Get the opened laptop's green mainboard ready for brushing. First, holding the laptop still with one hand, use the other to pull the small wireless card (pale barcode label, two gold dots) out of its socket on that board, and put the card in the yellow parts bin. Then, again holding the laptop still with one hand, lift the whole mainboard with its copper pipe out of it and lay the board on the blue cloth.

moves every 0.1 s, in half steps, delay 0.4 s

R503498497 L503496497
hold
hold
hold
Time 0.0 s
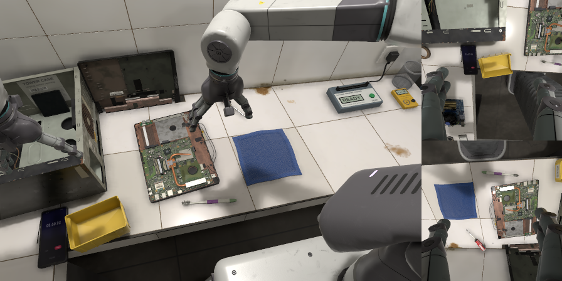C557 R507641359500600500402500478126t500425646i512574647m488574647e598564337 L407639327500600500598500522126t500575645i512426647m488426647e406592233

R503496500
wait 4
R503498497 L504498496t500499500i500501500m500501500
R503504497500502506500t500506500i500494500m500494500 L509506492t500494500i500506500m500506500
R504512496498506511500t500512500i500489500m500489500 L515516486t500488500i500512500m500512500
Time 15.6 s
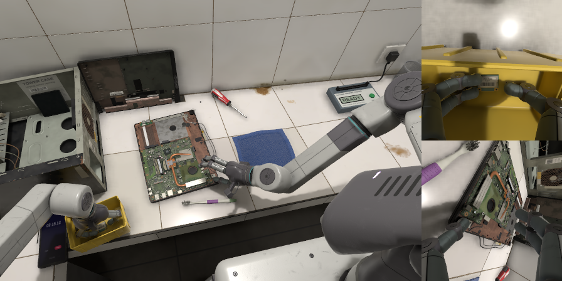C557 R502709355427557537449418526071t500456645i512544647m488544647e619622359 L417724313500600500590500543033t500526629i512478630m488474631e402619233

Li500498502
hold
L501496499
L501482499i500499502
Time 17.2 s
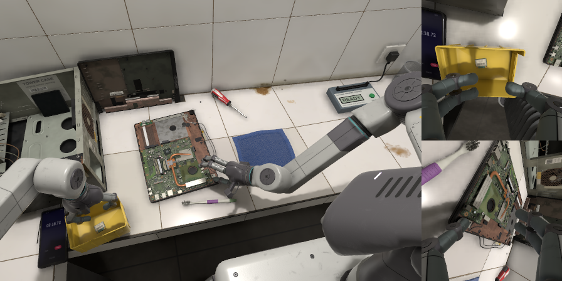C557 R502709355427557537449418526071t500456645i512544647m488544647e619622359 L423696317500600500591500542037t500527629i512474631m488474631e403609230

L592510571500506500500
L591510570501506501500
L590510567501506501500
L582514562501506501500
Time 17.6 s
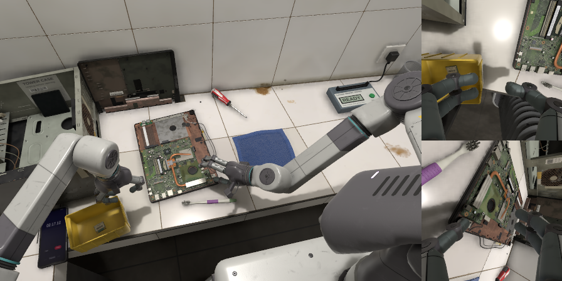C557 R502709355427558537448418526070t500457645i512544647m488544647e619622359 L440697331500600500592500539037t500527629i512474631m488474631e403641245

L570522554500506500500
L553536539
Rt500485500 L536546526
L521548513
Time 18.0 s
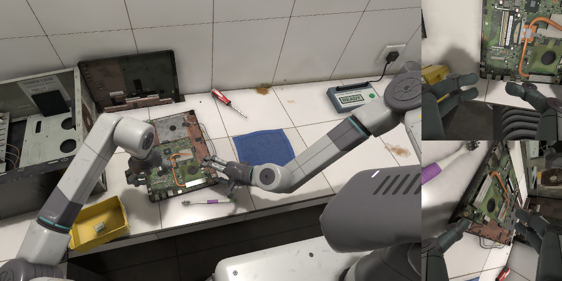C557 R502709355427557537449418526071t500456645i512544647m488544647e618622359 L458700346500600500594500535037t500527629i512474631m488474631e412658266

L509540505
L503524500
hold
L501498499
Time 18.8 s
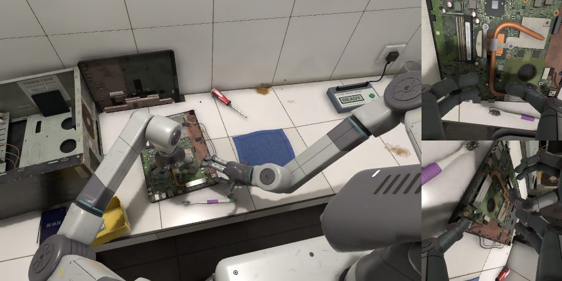C557 R502709355427557537449418526071t500456645i512544647m488544647e618622359 L470713356500600500595500532037t500527629i512474631m488474631e421666277

Re513530498 L503520500499502504500t500492497i500507497m500506498
R503512500e514534496 L503520500499500504500t500499500i500504500m500504500
R503514500t500484499e511532497 L501520499t500499501
Re511530497 L500516500t500499502i500503501m500503501
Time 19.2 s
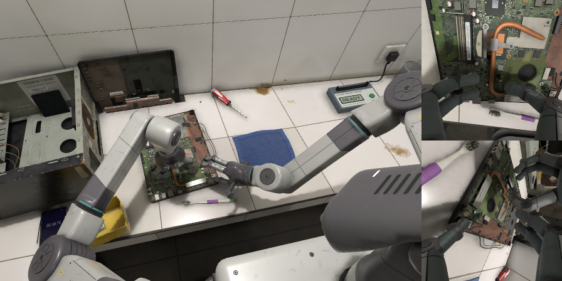C557 R502709355427557537449418526071t500456645i512544647m488544647e618622359 L470714356499600500595501532031t500525629i512477631m488477631e421666277

R503514500 L500516497t500497501
Rt500482500 L501514499t500499499i500502499m500502499
Rt500481500 L501514499t500491495i500508496m500508496
L500512500t500499500i500500501m500501500
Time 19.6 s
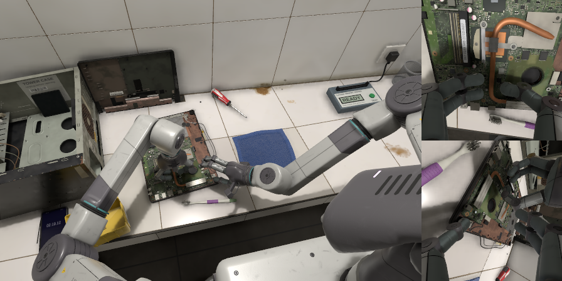C557 R502710355427558536448418526069t500458645i512544647m488544647e621625358 L471718356497600499595503531022t500521629i512482630m488482630e423667277

Rt500480500 L500506500t500497500i500502500m500502500
Lt500503503i500496502m500497502
Rt500479499 Lt500503503
Lt500504503
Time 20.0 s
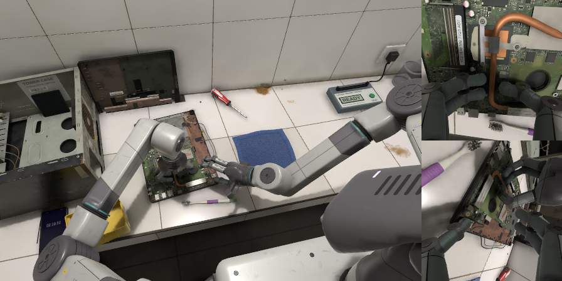C557 R502710355427558536448418526068t500459645i512544647m488544647e622627358 L470722356497600499595504531015t500517628i512486629m488485629e423669277

Lt500499503i500502501m500502501
Rt500478499 Lt500496502i500504501m500504501
Lt500496501i500505500m500505500
Lt500496501i500505500m500505500
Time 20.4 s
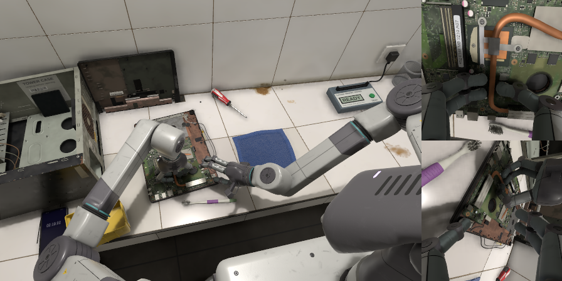C557 R502710355427558536448418526068t500458645i512544647m488544647e622627358 L470722356497600499595503531013t500515628i512485630m488485630e423669276

Rt500477499 Lt500497500i500505500m500505500
Lt500497501i500500499m500500499
Lt500495496i500506496m500506496
Lt500487490i500512492m500512492
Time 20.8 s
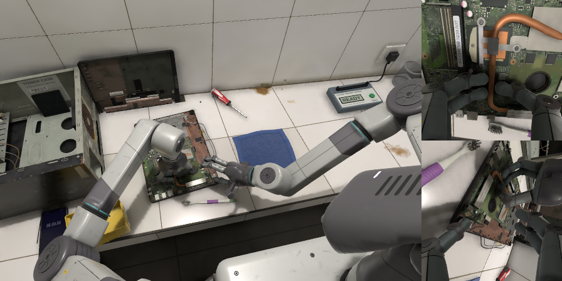C557 R502710355427558536448418526069t500458645i512544647m488544647e622627358 L471722356497600499595503531007t500512629i512488631m488488631e423669277

Rt500477498 Lt500486489i500514492m500514492
Rt500476498 Lt500489492i500511494m500511494
Lt500491495i500510496m500510496
Lt500494497i500507497m500507497
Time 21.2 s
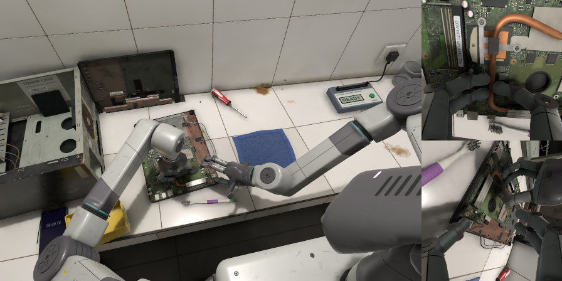C557 R502710355427558536448418526069t500458645i512544647m488544647e622627358 L470722356497600499595503531003t500510629i512490630m488489630e423669277

Lt500496499i500505498m500505498
Lt500498500i500503499m500503499
Lt500501501i500501500m500501500
L501504499
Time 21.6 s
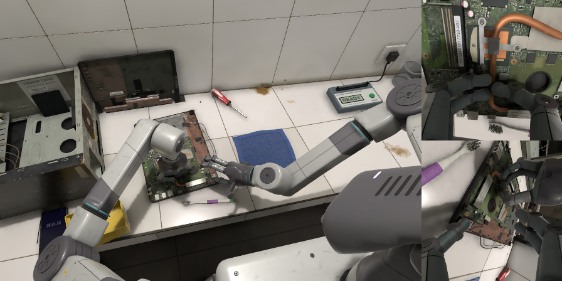C557 R502710355427557536449418526070t500457645i512544647m488544647e622627358 L470722356497600499595503531000t500508627i512492629m488492629e423669277

Rt500476498 L501500499
L501494499
L501490499m500502500
L503488500i500502500
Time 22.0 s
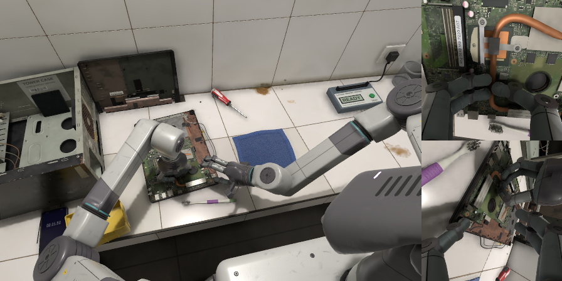C557 R502710355427557536449418526070t500457645i512544647m488544647e622627358 L470722356497600499595503531000t500509627i512492630m488491630e423669277

L503488500t500498499i500502499
L503488500i500503499m500502499
L501488501t500496498m500503499
L501486501t500495497i500504498m500504498
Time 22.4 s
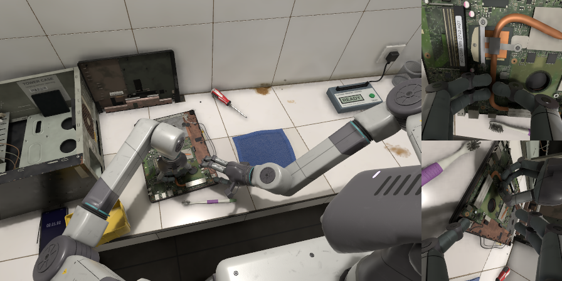C557 R502710355427558536448418526070t500457645i512544647m488544647e622627358 L470722356497600499595504531001t500510628i512492630m488492630e423668277

L503486500i500505498m500505498
Rt500476498 L501486501t500494496i500506497m500505497
L501484501t500493495i500506496m500506496
hold
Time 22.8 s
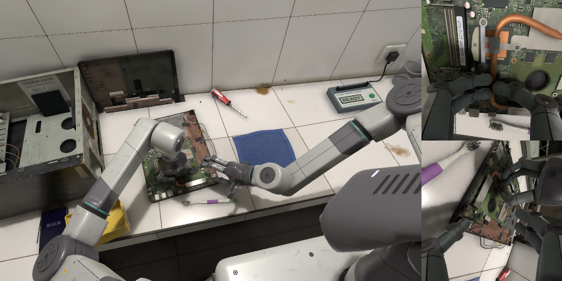C557 R502710355427558536448418526070t500457645i512544647m488544647e622627358 L470721356497600499595504531001t500510630i512492631m488492631e423668277

Rt500476498 L501494499t500491494i500507495m500507496
hold
L501496499
L501494499t500490494i500509495m500508496
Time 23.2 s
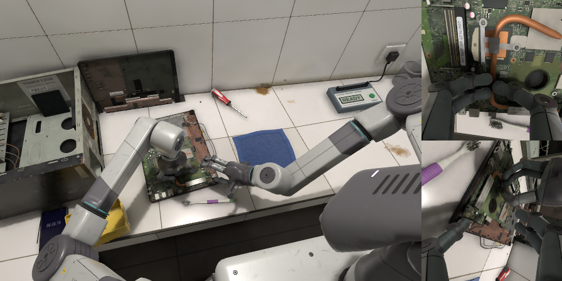C557 R502710355427558536448418526070t500457645i512544647m488544647e622627358 L470719356497600499595503531000t500510630i512493632m488493631e423668277

hold
L501492499t500489492i500509494m500509495
L501492499
L501490499t500488491i500510493m500510494
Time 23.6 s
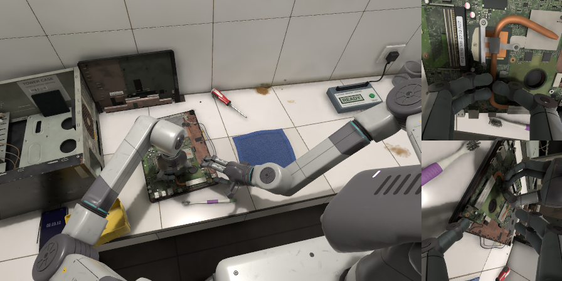C557 R502710355427557536449418526070t500457645i512544647m488544647e622627358 L470719356497600499595503531000t500510630i512493632m488492631e423668277

L499486499503500497500
L497482497505500494500
L497478497508500491500t500486490i500511493m500511494e492500479
L497476497508500488500
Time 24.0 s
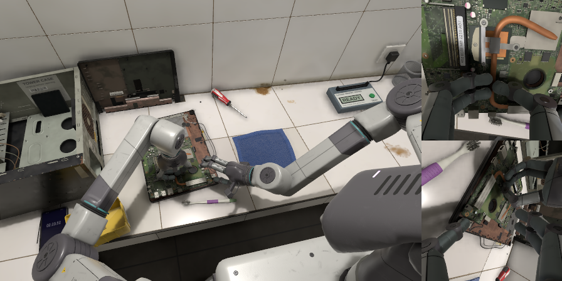C557 R502710355427557536449418526070t500457645i512544647m488544647e622627358 L470718356497600499595503531000t500510631i512493632m488493631e422667277

L496474499509500487500t500485489i500512492m500511493
L496478499508500488500
L497480497508500491500t500485488m500512493
L498480496508500491500t500484487i500513491
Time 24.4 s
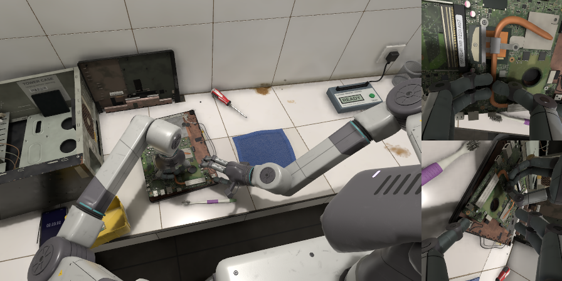C557 R502710355427558536449418526070t500457645i512544647m488544647e622627358 L470716356500600501595499531000t500510631i512493632m488493631e421667275

hold
Lt500483486i500514490m500513492
L501496501
hold
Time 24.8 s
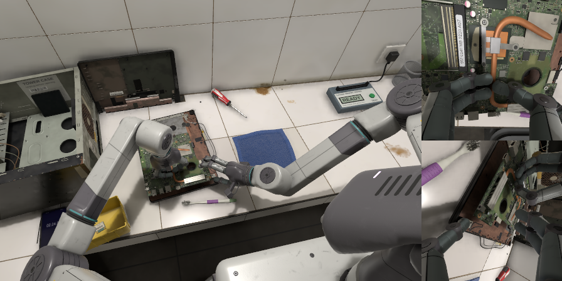C557 R502710355427557536449418526070t500457645i512544647m488544647e622627358 L469712356509599507594490531000t500509631i512493632m488493631e419666271

Lt500482485i500515489m500514491
hold
R504506498e507516498 L501496499500500500500
R505490497e518516498 L501494499499500499500t500481484i500516489m500515491
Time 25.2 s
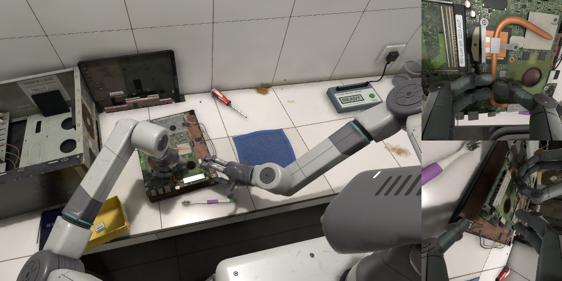C557 R502710355427558536448418526070t500457645i512544647m488544647e622627358 L469710355511599509594487531000t500509631i512493632m488493631e418666269

R515472498e538514494
R531456501t500481498e559508488 L503490500499502499500t500480483i500517488m500516490
R552448511t500489499e584506478
R575446524t500507501e604494470 L504490498499500499500t500479481i500517487
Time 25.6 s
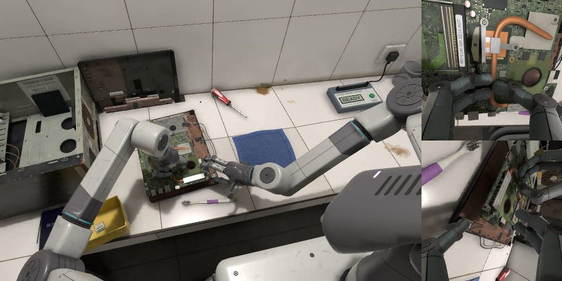C557 R502709355427558536448418526071t500456645i512544647m488544647e622627358 L469710356511599509594487531000t500509631i512493632m488493631e418666269

R593458531498500496500t500517502e611484459 L515492498i500518487m500517489
R600470535495500488500t500517501e606474455 L533494502500500500500
R603480535491500484500e592460453 L557496508500502500500t500478480
R602488532489500482500t500505500e584464451 L579498511500502500500
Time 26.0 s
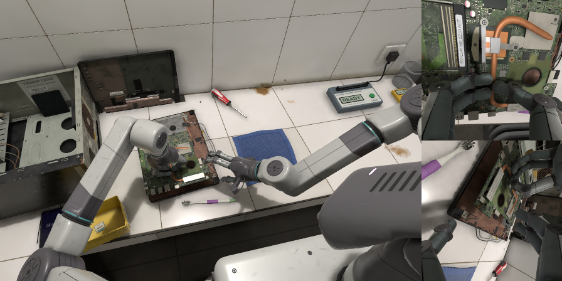C557 R507702357427558536448418526092t500435644i512544647m488544647e634628356 L469710356513599507594486530000t500509631i512493632m488493631e418666270

R605486535490500481500e582468444 L592496514501504501500
R605486532490500481500e574474440 L597494514
R605486532492500482500e569476438 L596494513500504500500
R605486535492500479500e559488440 L597494511
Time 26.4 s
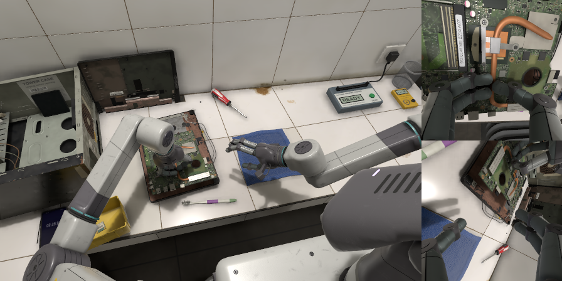C557 R526696364431564534443423529075t500452645i512544647m488544647e655623347 L475709356513599506594486530000t500509631i512493632m488493631e420667273

R604488534492500479500e553502440 L596498513501504499500
R604486534490500481500e545500444 L596496513
R604488531490500481500 L594496514503502500500
R604486534490500481500 L598494513503504500500
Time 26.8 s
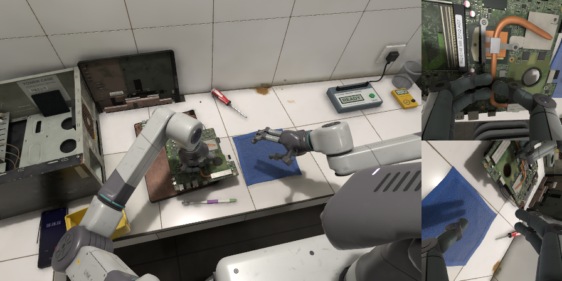C557 R548693371440574530434433533073t500454645i512544647m488544647e672618334 L494709360513599506595486528000t500509631i512493632m488493632e430672284

R602488532490500481500 L596496513
R602488532490500481500 L594494511500504500500e573504544
R601486531490500481500 L587498510
R594486530490500481500 L576500508501502499500
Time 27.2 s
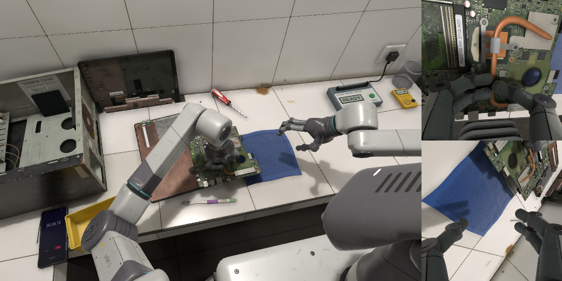C557 R570692378450583525426444537073t500454645i512544647m488544647e682617321 L514709363513599505595486526000t500509631i512493632m488493632e443675294

R579488525493500483500 L560506508503502500500
R556490518495500488500 L548510506
R532494509 L541516505
R514496505498500496500 L539520505
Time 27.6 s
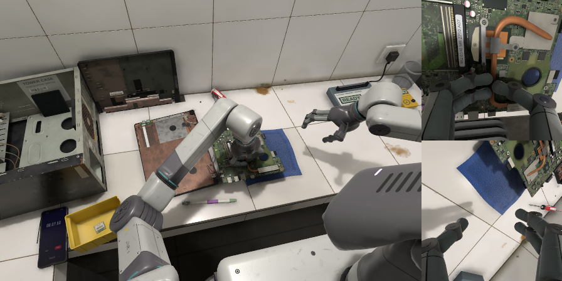C557 R592690385461590519420456541073t500454645i512544647m488544647e687617313 L534709366513599504596486524000t500509631i512493632m488493632e457675303

L536526502501500499500
L534526504
R497496497 L527524503
L516516500
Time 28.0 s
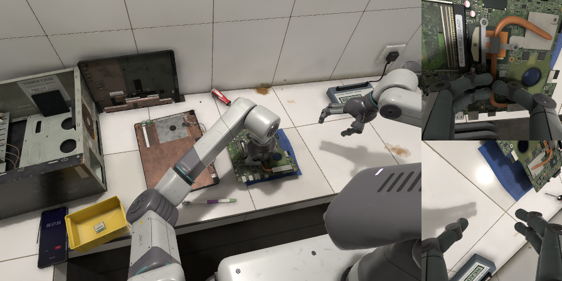C557 R605688390469594516416465542073t500454645i512544647m488544647e689617311 L545712368513599505596486523000t500509631i512493632m488493632e465675307

L507512498e514508496
L503508497
L501510499
L500510497
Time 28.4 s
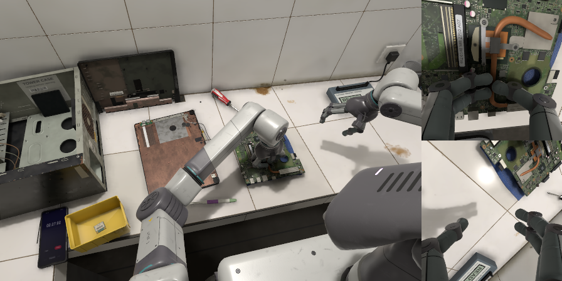C557 R605688390469594515416466542073t500454645i512544647m488544647e688617311 L552718369513599505596486523000t500509631i512493632m488493632e471676308

L499506499
hold
hold
hold
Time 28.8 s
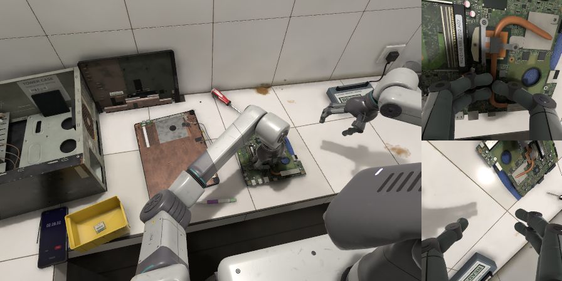C557 R605688390469594515416466542073t500454645i512544647m488544647e688617311 L553722369513599505596486523000t500509631i512493632m488493632e473677307

hold
R497496497
R496496496
hold
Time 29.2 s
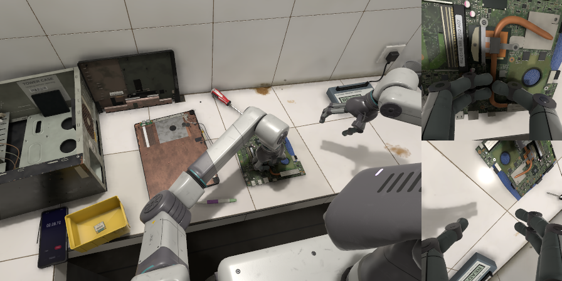C557 R605688390469594515416466542073t500454645i512544647m488544647e688617311 L553723369513599505596486523000t500509631i512493632m488493632e473678307

hold
hold
L500500497500500500500t500488490i500510493m500509495
Lt500500501i500501500m500501500
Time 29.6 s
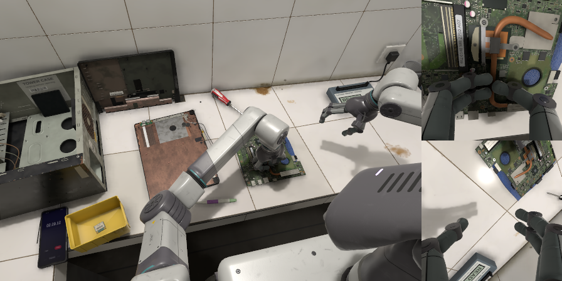C557 R605688390469594515416466542073t500454645i512544647m488544647e688617311 L553723369513599505596486523000t500509631i512493632m488493632e473678307

Lt500501500i500499500m500499500
Lt500502500i500498500m500498500
Lt500503500i500497500m500497500
Lt500504500i500496500m500496500
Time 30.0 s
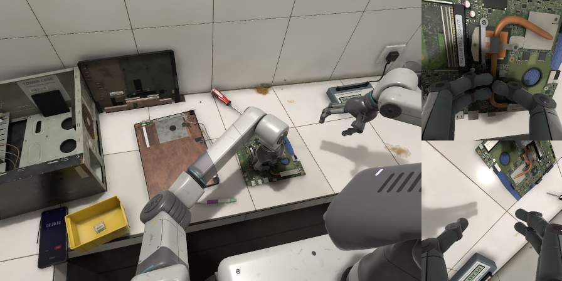C557 R605688390469594515416466542073t500454645i512544647m488544647e688617311 L553723369513599505596486523000t500509631i512493632m488493632e473678307

Lt500509500i500492500m500490500
Lt500508499i500492499m500488500
Lt500505499m500488500
Lt500501499m500491500
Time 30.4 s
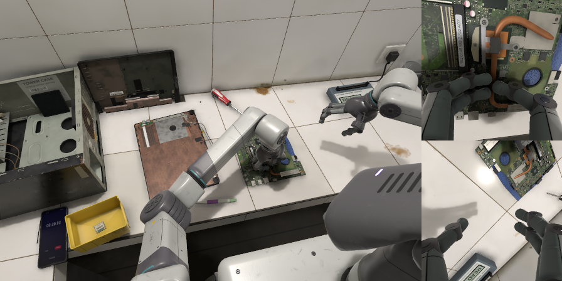C557 R605688390469594515416466542073t500454645i512544647m488544647e688617311 L553723369513599505596486523002t500510631i512491632m488492631e473678307

hold
hold
Lm500498501
Lm500499501
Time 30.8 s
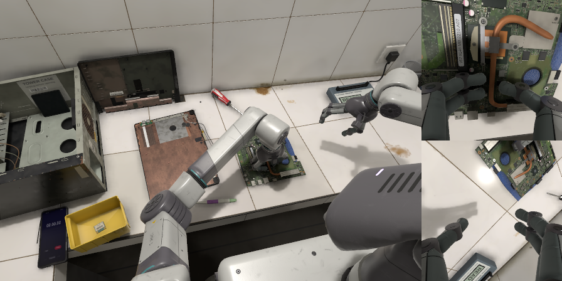C557 R605688390469594515416466542073t500454645i512544647m488544647e688617311 L554723369513599505596486523019t500519630i512484631m488482630e473678307

Lm500500502
Lm500501502
L497490497
L497476497m500501501
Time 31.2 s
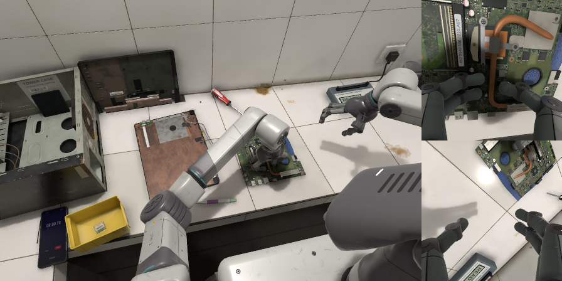C557 R605688390469594515416466542073t500454645i512544647m488544647e688617311 L554723369513599505596486523021t500519630i512482631m488479630e473678307

L498462496m500502501
L497454495m500503500
L492448485m500502499
L486438474e477480511
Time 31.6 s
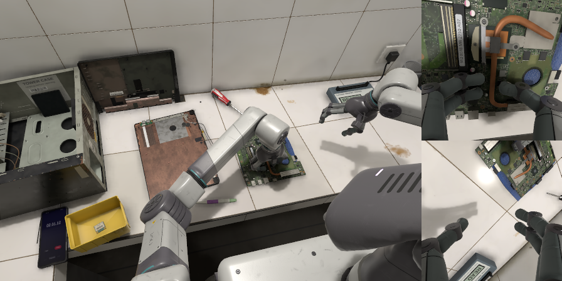C557 R605688390469594515416466542073t500454645i512544647m488544647e688617311 L553723369513599505596486523020t500519630i512482631m488480631e473677307

L479428463e467472513
L476418457e459462519
L476424460e461462519
Re498494506 L481442467e470466516
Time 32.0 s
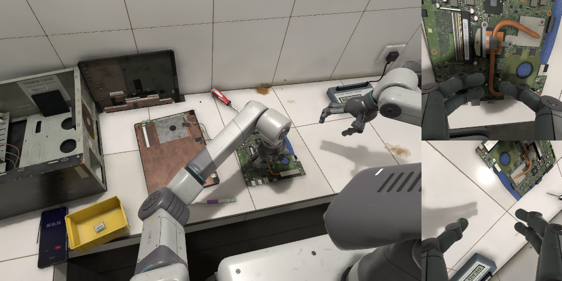C557 R605688390469594515416466542073t500454645i512544647m488544647e688617311 L553715368513599505596486523019t500519630i512482631m488482631e471675309

R499496499 L489464479e482474511
hold
hold
hold
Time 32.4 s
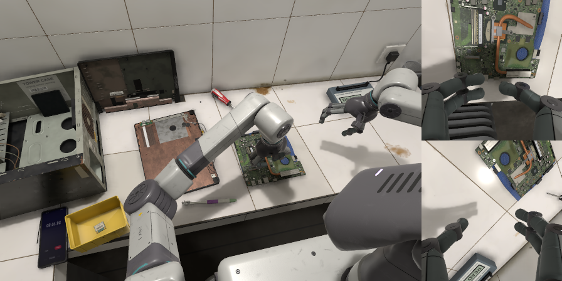C557 R605688390469594515416466542073t500454645i512544647m488544647e688617311 L548700360513599506596486523019t500519630i512482631m488483631e463669311

hold
hold
hold
L496496496
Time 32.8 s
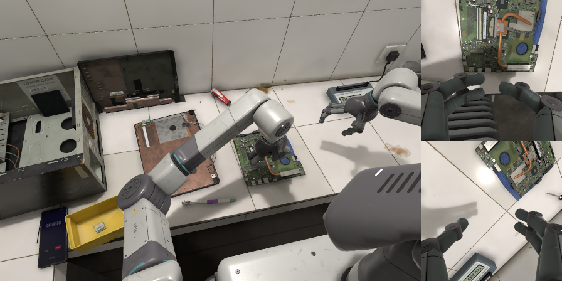C557 R605688390469594515416466542073t500454645i512544647m488544647e688616311 L547696358513599505596486523019t500519630i512482631m488483631e460666313

hold
hold
hold
hold
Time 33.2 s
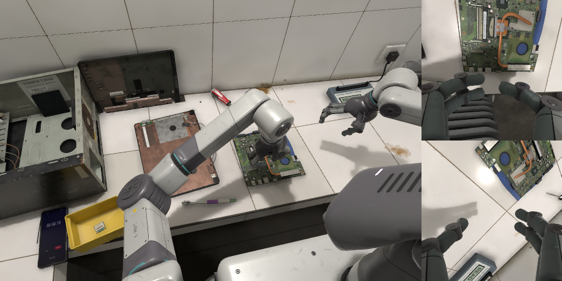C557 R605688390469594515416466542073t500454645i512544647m488544647e688616311 L547696358513599505596486523019t500519630i512482631m488483631e460666313

hold
hold
hold
hold
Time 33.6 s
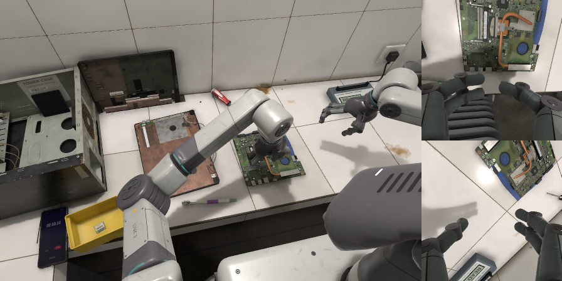C557 R605688390469594515416466542073t500454645i512544647m488544647e688616311 L547695358513599505596486523019t500519630i512482631m488483631e460666312

hold
hold
hold
hold
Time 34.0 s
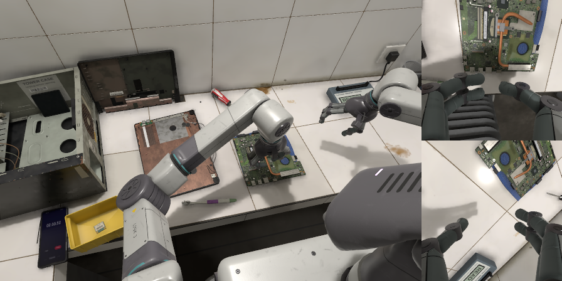C557 R605688390469594515416466542073t500454645i512544647m488544647e688616311 L547696358513599505596486523019t500519630i512482631m488483631e460666312

hold
hold
hold
hold
